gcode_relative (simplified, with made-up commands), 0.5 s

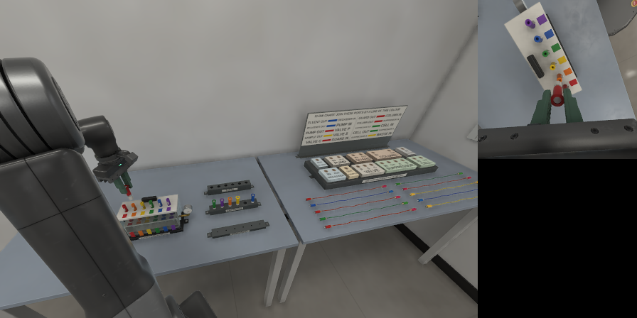R 517 -78 246, 0 -2 -100, -61 79 -2, 18. Base. Camera -103 -59 691, 62 -55 -56, -67 -74 0

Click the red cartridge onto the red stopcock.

G91 G1 X12.6 Y25.3 Z-8.0 A0.0 B0.0 C0.0 S0.0
